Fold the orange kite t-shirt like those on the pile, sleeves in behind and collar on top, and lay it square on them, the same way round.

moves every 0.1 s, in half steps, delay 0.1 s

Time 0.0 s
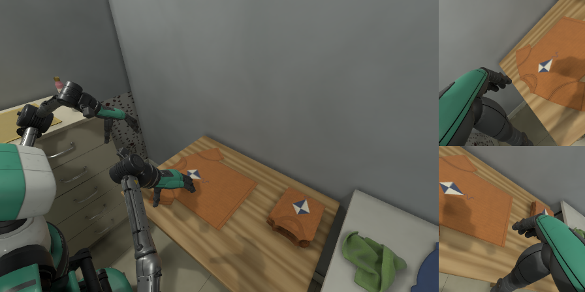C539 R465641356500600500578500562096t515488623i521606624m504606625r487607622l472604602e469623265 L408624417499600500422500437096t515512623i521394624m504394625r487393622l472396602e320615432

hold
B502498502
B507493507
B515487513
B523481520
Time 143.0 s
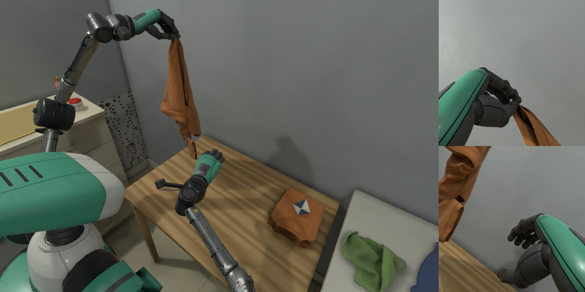C539 R496634383526571566527429565048t515515625i521578625m504578625r488579622l473581609e519632262 L464541445561564547449577461000t516449620i524442626m505446625r488451622l472448609e366592402

hold
hold
hold
hold
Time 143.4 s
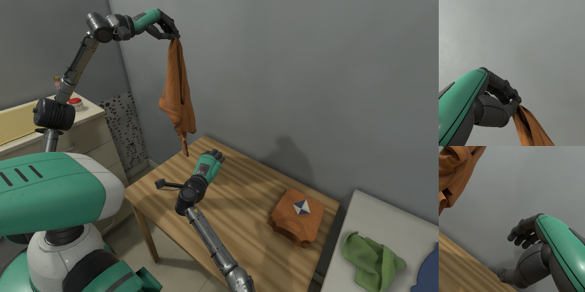C539 R496634384526571566526429565048t515515625i521578625m504578625r488579622l473581609e519632262 L464542445561564547449577461000t516449620i524442626m505446625r488451622l472448609e366592402

hold
hold
hold
hold
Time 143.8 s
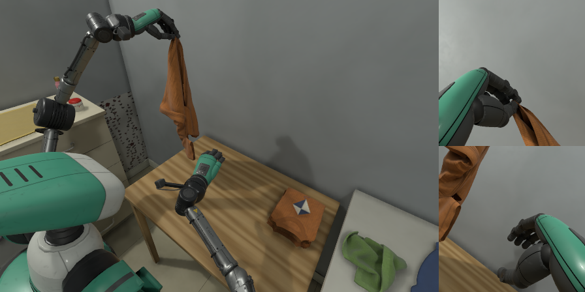C539 R496634384526571566526429565048t515515625i521578625m504578625r488579622l473581609e519632262 L464542445561564547449577461000t516449620i524442626m505446625r488451622l472448609e366592402

hold
hold
hold
hold
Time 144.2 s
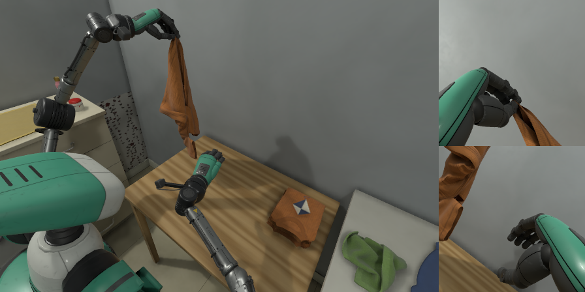C539 R496634384526571566526429565048t515515625i521578625m504578625r488579622l473581609e519632262 L464542445561564547449577461000t516449620i524442626m505446625r488451622l472448609e366592402

hold
hold
hold
hold
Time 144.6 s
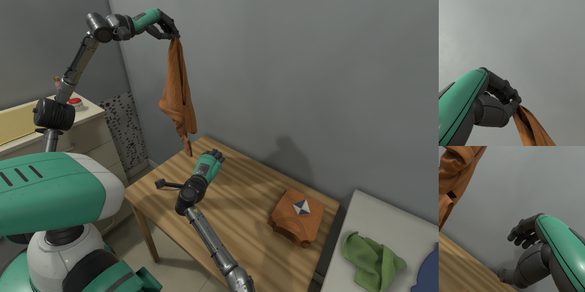C539 R496634384526571566526429565048t515515625i521578625m504578625r488579622l473581609e519632262 L464542445561564547449577461000t516449620i524442626m505446625r488451622l472448609e366592402

hold
hold
hold
hold
